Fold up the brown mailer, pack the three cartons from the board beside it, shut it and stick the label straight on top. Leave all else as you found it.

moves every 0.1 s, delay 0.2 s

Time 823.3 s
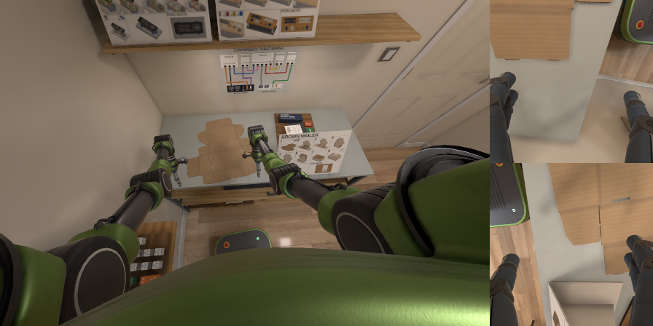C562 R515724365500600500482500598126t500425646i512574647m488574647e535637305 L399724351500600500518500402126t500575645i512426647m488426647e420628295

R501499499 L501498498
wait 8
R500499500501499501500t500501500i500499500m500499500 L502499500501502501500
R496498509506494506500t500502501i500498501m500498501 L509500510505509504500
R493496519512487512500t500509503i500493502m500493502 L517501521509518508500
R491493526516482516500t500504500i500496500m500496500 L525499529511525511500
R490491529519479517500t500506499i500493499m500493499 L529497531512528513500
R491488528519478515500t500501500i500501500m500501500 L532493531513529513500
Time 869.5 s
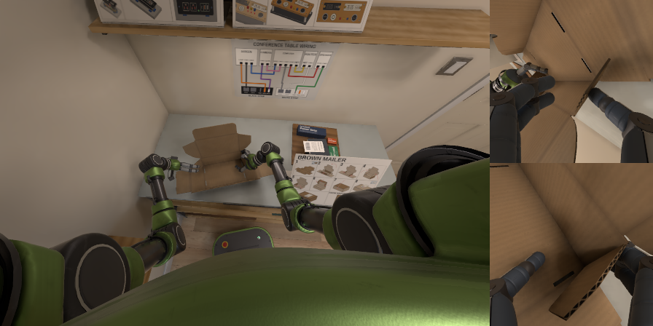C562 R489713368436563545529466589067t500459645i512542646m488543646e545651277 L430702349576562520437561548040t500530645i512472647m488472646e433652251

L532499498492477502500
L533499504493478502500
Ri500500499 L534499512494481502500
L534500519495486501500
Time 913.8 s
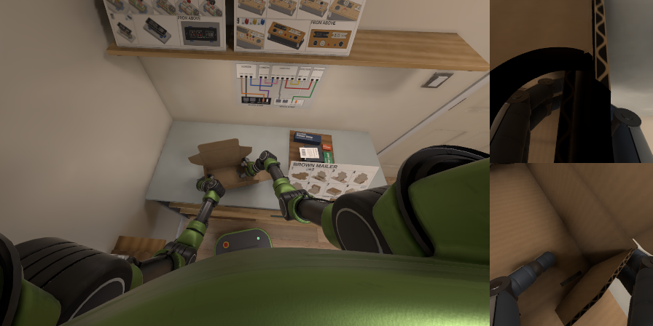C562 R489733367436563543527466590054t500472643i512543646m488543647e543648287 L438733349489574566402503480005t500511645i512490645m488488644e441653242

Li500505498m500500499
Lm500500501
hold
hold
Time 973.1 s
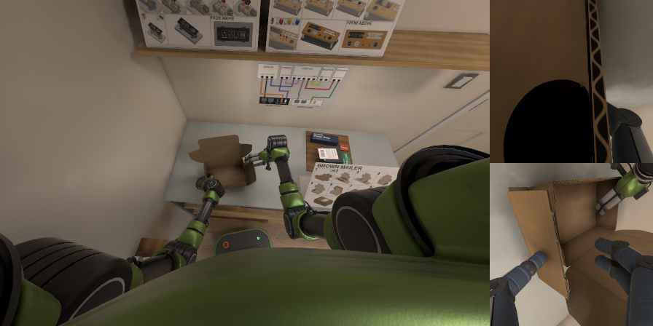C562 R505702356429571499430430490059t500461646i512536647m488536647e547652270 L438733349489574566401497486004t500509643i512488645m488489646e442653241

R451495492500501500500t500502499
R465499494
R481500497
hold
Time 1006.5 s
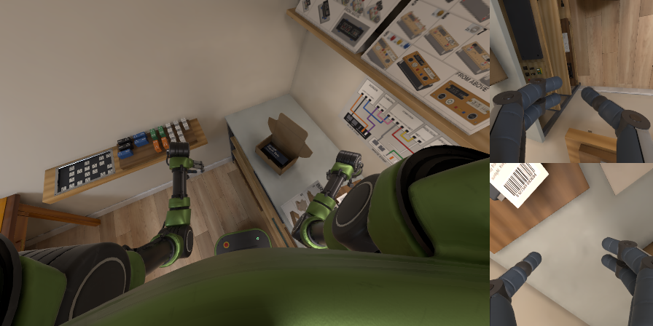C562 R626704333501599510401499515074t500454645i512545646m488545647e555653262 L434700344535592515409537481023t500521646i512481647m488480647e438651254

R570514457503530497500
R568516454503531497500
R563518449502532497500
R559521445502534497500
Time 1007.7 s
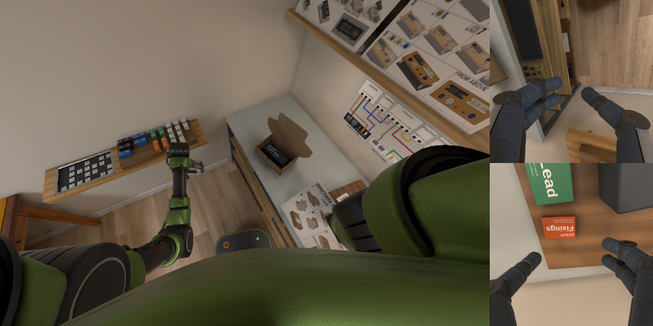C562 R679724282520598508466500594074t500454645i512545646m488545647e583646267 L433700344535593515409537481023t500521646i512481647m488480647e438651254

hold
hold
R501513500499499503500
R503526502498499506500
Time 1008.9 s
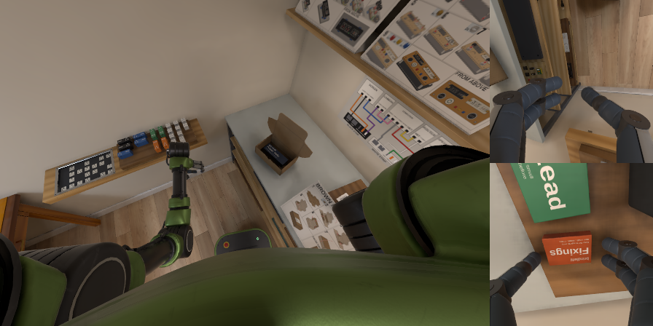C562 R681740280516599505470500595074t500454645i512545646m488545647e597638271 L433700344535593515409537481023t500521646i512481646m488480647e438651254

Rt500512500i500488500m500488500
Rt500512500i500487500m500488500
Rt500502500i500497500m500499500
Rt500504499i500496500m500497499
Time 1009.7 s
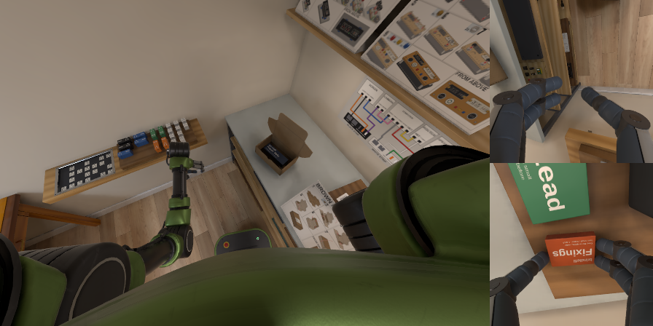C562 R681740280516599505470500595052t500466645i512537646m488535646e598638271 L433700344535593515409537481023t500521646i512481646m488480647e438651254

Rt500512498i500488499
hold
Ri500489499
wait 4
R500487498
R499472498
R499453499
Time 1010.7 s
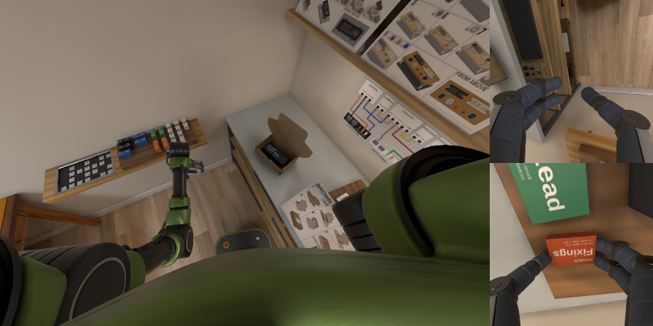C562 R680739280516599505470500595051t500467645i512535646m488535646e597638271 L433700344535593515409537481023t500521646i512481647m488480647e438651254

R496443503500498500500
R491440517500489500500
R483444533500480500500
R471454548500470500500
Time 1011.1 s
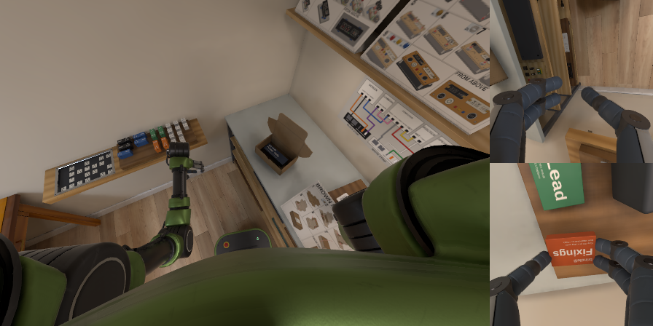C562 R680725281516599505468500595051t500467645i512535646m488534646e589643268 L433700344535593515409537481023t500521646i512481647m488480647e438651254

R461464557500464501500
R450473558500462501500
R442478555500461500500
R436482550501463500500
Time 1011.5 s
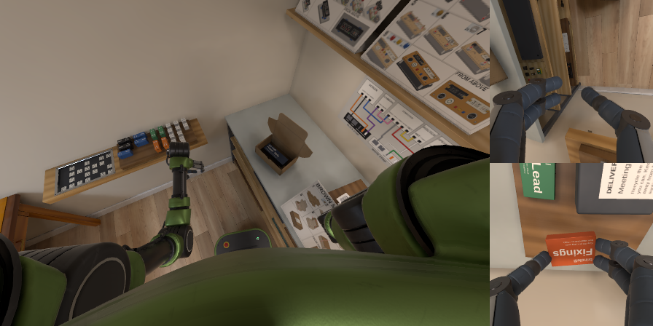C562 R669710299513599510435501576051t500467645i512535646m488534646e574649267 L433700344535593515409537481023t500521646i512481647m488480647e438651254

R432485546501464500500
R429488543501465501500
R427491541501465501500
R426493539501466501500
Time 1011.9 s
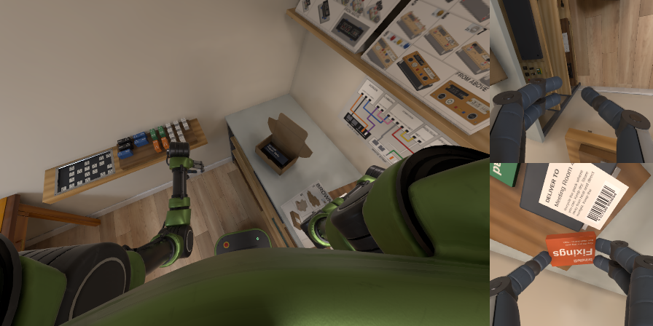C562 R651705314508599514412501548051t500467645i512535646m488534646e563652264 L433700344535593515409537481023t500521646i512481647m488480647e438651254

R425495538501467500500
R424498537501468500500
R424500536500468500500
R424502536500467501500
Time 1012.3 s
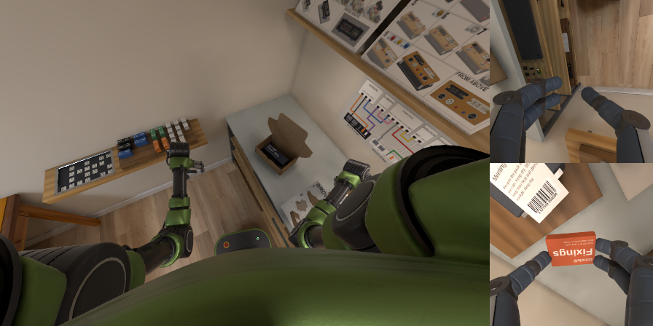C562 R626703327503599516401501511051t500467645i512535646m488534646e551653257 L434700344535593515409537481023t500521646i512481646m488480647e438651254

R425504537501467501500
R426507538501466502500
R427509540501466502500
R428512542500467501500
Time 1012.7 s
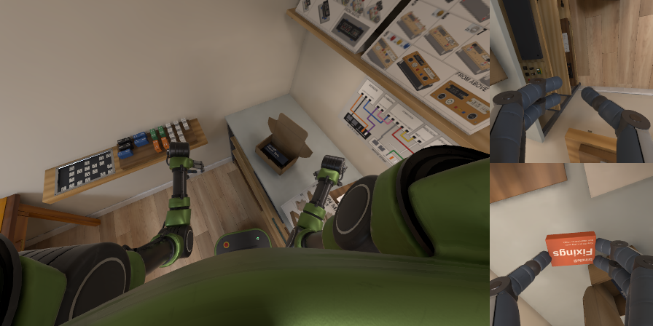C562 R602704340497599515403501474051t500467645i512535646m488534646e547653251 L434700344535593515409537481023t500521646i512481647m488480647e439651254

R430515545501470501500
R434518549501478501500
R439521553501487501500
R446525559501494501500
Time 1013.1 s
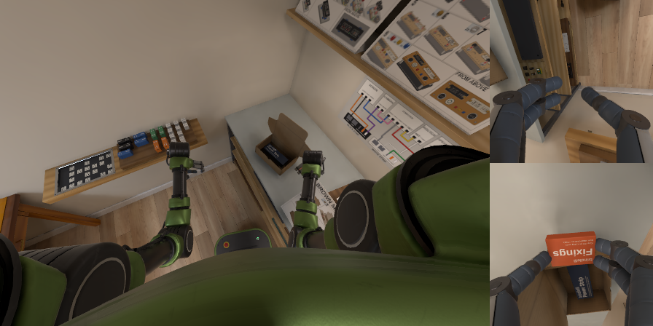C562 R578708354492599512419500442051t500467645i512535646m488534646e548653252 L434700344535593515409537481023t500521646i512481647m488480647e438651254

R454527559
R469519544
R484510524
hold
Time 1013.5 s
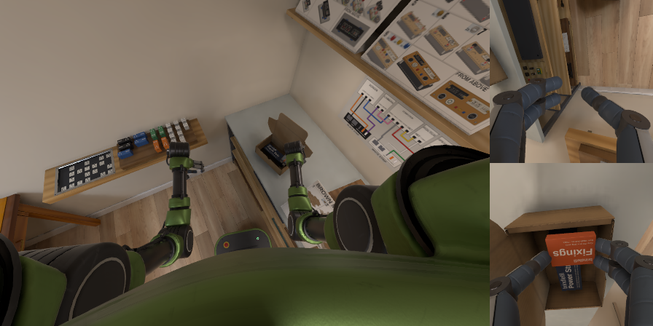C562 R561716373490599512424500435051t500467645i512535646m488534646e550652266 L434700344535593515409537481023t500521646i512481647m488480647e439651254

hold
hold
hold
hold
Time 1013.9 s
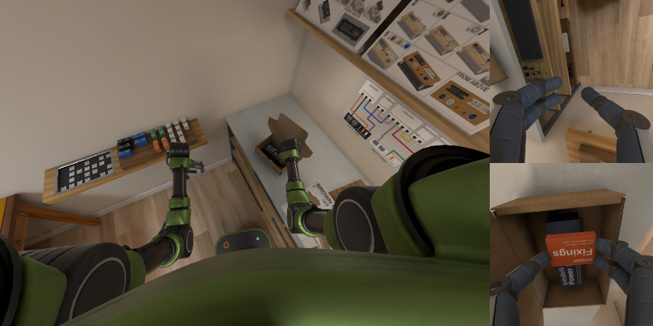C562 R559718377490599512424500435051t500467645i512535646m488534646e549651273 L434700344535592515409537481023t500521646i512481647m488480647e439651254

hold
R500500500
hold
hold
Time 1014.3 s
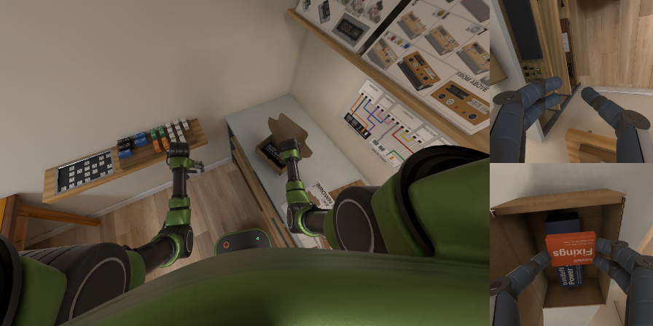C562 R559718377490599512424500435051t500467645i512535646m488534646e550651272 L434700344535592515409537481023t500521646i512481647m488480647e439651253

hold
hold
R504512502500499500500
R506524505
R506531504
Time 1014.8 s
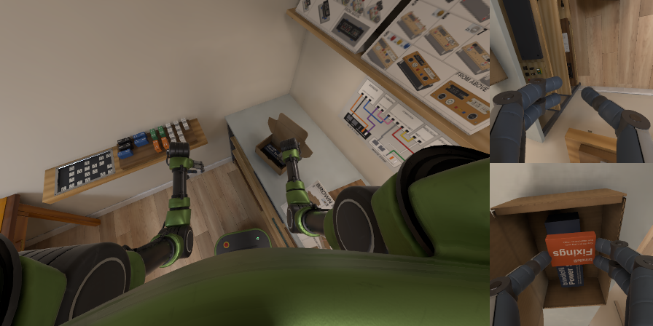C562 R559718377490599513424500435051t500467645i512535646m488534646e549651273 L434700344535592515409537481023t500521646i512481647m488480647e439651254

R504529502
R502524500
R501517499t500509498i500492499m500491499
R500510499t500503500i500497500m500497500
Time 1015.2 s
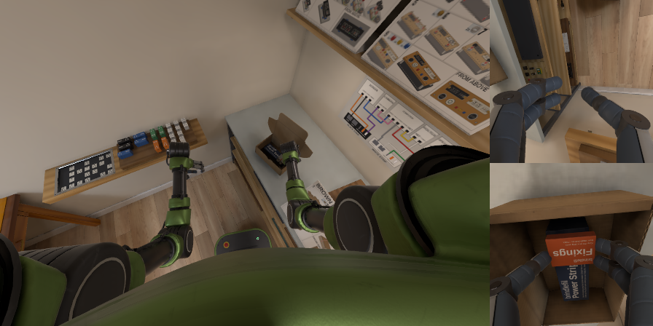C562 R561729378489599512424500435051t500467645i512535646m488534646e550650276 L434700344535593515409537481023t500521646i512481647m488480647e439651253

Rt500499500i500501500m500501500
Rt500498500i500502500m500502500
Rt500497500i500504500m500503500
Rt500497500i500504500m500504500
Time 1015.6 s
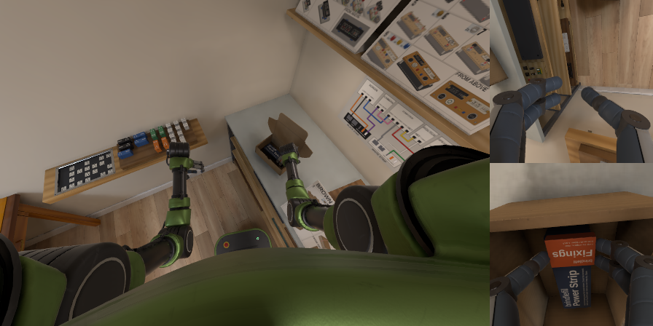C562 R561732379489599512424500435054t500465645i512536647m488536646e550650278 L434700344535592515409537481023t500521646i512481647m488480647e439651254

Ri500503500
Rt500497500i500501500m500501500
hold
hold
hold
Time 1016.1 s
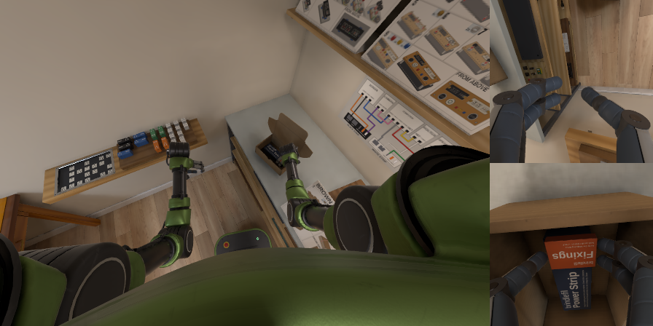C562 R561732378490599512424500435061t500461645i512539646m488539646e550650277 L434700344535592515409537481023t500521646i512481647m488480647e439651254

hold
R499486499
R499472496t500496500i500504500m500504500
R500455489t500487500i500512500m500513500
R502446479t500479500i500520500m500520500
R508446462t500477500i500522500m500520500
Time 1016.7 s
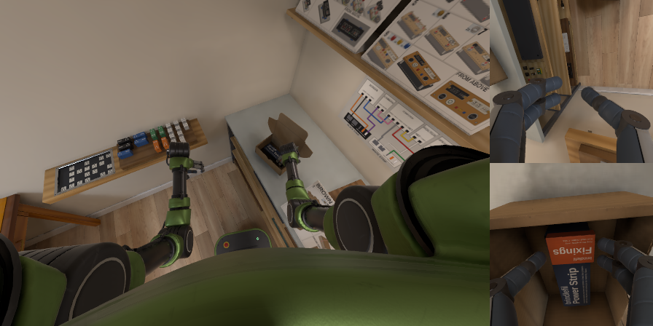C562 R561728378490599512424500435063t500460645i512540647m488539646e550651276 L434700344535593515409537481023t500521646i512481647m488480647e439651253

R515452448m500516500
R529460442
R543466444
R557472451499502500500
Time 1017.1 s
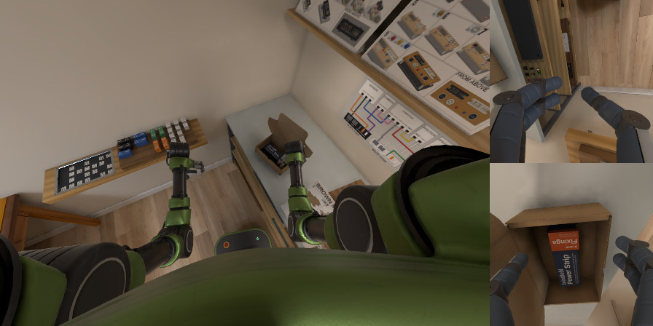C562 R563711368490599513424501435110t500435646i512563647m488562647e550653263 L434700344535592515409537481023t500521646i512481647m488480647e439651253

R566477459499505500500i500501500
R572483466499513500500
R575488471498522500500
R577492474498533499500
